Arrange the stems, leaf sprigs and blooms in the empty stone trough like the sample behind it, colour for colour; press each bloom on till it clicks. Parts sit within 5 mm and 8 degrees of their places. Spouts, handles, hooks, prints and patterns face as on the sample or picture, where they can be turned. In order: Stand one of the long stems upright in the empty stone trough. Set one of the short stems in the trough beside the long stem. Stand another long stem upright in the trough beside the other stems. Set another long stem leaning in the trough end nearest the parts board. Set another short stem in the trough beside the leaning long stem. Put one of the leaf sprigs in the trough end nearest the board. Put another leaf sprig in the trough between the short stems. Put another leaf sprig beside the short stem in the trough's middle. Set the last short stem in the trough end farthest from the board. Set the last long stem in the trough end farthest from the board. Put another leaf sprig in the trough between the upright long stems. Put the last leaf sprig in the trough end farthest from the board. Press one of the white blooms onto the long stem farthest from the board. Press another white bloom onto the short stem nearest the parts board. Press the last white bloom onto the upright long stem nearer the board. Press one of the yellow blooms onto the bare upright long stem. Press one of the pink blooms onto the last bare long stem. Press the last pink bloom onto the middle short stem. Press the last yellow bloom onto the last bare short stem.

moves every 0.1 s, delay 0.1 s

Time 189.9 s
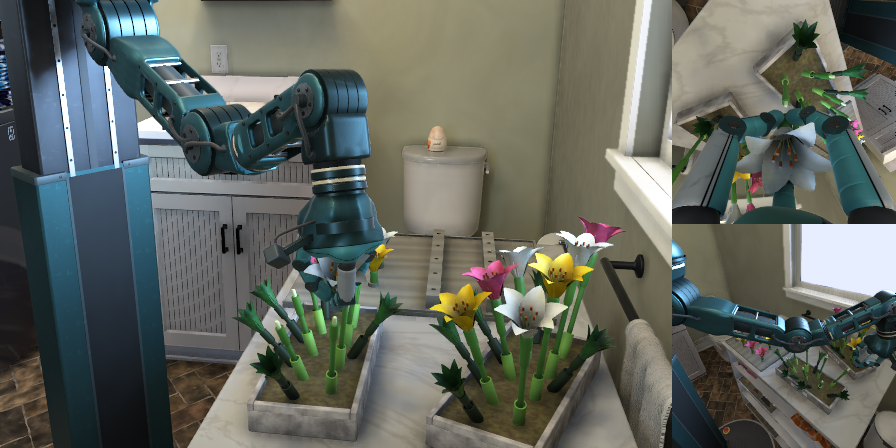C519 R500588453496592539479461590006t500491651i510506651m488507652e460550496

R499512506t498535473i459479458m543474451
R499516508499499499500t498535473i459479458m543474451
R499514507499500499500t498535473i459479458m543474451
R499510504t498534473i459479458m543474451
R500507503t498534473i459479458m543474451
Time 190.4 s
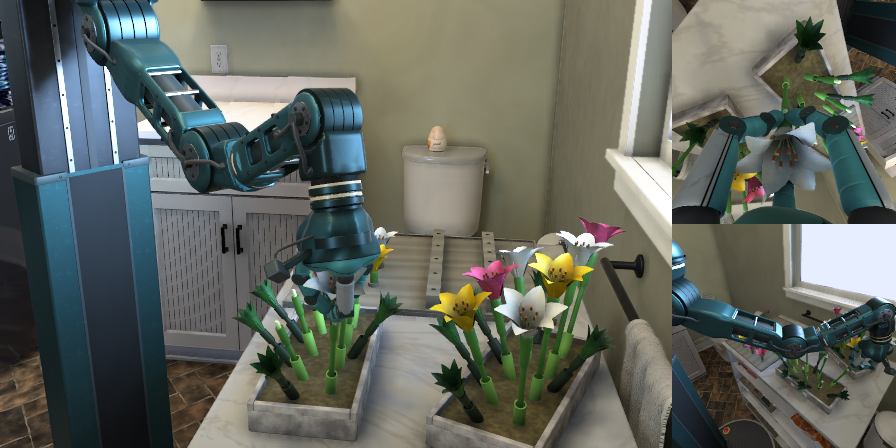C519 R499595456497593538478463590006t500491651i510506651m488507652e458558499

R500507503t498534473i459480458m543474451
R500506503t498534473i459480458m543474451
R500505502t498534473i459480458m543474451
R500503501t498534473i459480458m543474451
Rt498534473i459480458m543474451
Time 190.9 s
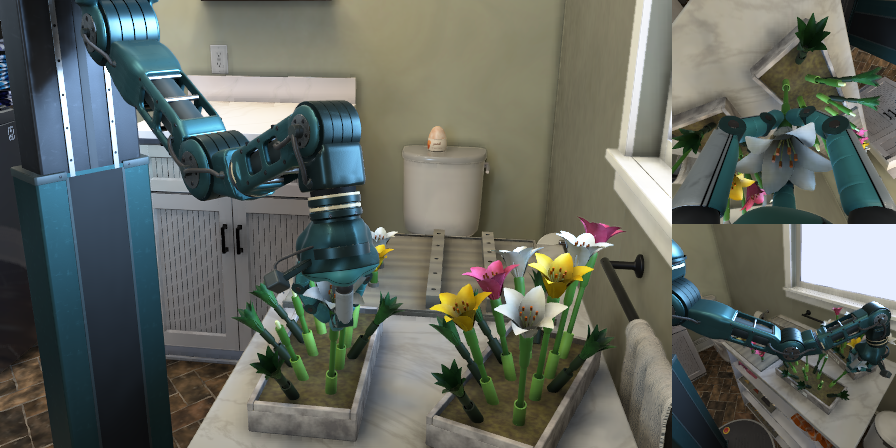C519 R499598457497593537478463590006t500491651i510506651m488507652e458560500

Rt498534473i459480458m543474451
Rt498534473i459480458m543474451
Rt498534473i459480458m543474451
R500504502t498534473i459480458m543474451
R500506503t498534473i459480458m543474451
R500509504t498534473i459480458m543474451
R500513505t498534473i459480458m543474451
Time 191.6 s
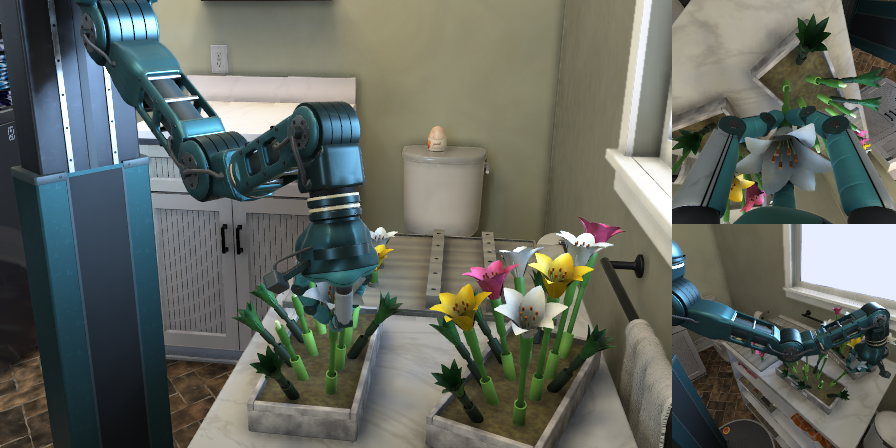C519 R499598457498593537478464591006t500491651i510506651m488507652e458560501

R500515507t498534473i459480458m543474451
R500517507t500536471i459477456m543475455
R500518507
R500518508
R501518508
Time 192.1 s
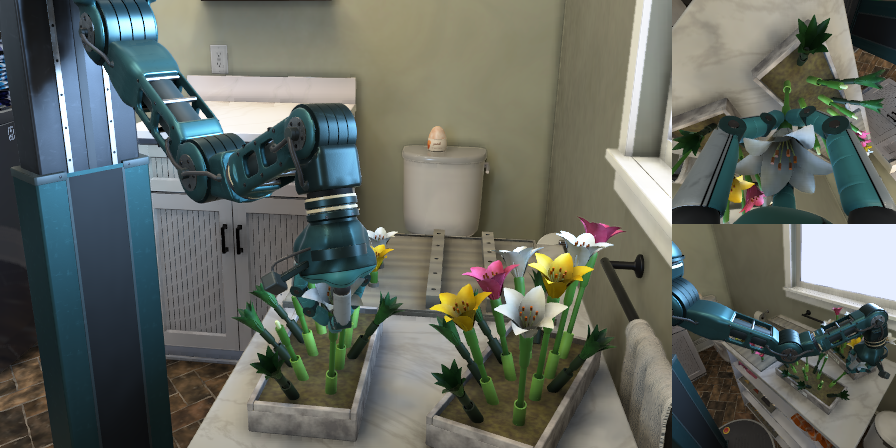C519 R499599458499593536478465591006t500491651i510506651m488507651e458561501

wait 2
R501513506
R501508504t500528480i466481470m536479469
R501505502t500511494i487492492m514492492
R501501501t500499500i499500500m501500500
R501501501t500499500i501500500m499500500
